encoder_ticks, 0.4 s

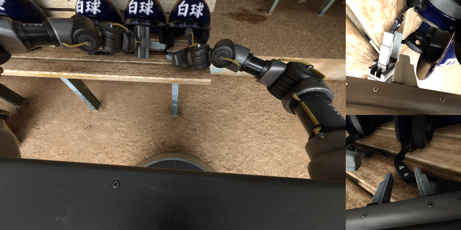R joints 76 18 -78 91 -30 -36 -88, 697 44 17, 71 56 -44, 62 -79 0, 42. L joints 101 40 -111 100 -8 1 -147, 662 89 78, 49 -78 -39, 57 -5 82, 0. Torso joints 144. Head 4 59. Camera 118 5 394, 51 3 -86, 7 -100 0
2911,2256,1155,3085,1709,1634,1052,42,3199,2508,785,3189,1954,2059,376,0,144,2091,2719

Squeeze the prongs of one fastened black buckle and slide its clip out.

2912,2256,1156,3087,1707,1632,1053,2,3199,2508,785,3190,1954,2059,376,0,144,2091,2719
